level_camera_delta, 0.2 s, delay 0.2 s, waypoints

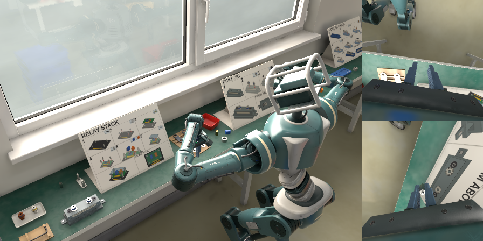R 594 1129 1666, -1 100 0, -95 -1 31, 12. L 61 1098 1145, 0 100 -1, -84 0 -54, 28. Base. Camera 1229, 0 61 79, 100 0 0

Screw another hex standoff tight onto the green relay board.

R542499536501497500488 L500500500500501501500 B500500500
